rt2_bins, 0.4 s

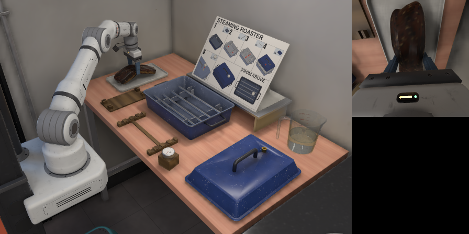R 631 462 917, 3 0 -100, 1 100 0, 63. Base. Camera -194 -1014 1781, 49 66 -57, 80 -60 -2

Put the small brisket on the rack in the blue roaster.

0 128 101 190 127 127 155 119 128 128 128
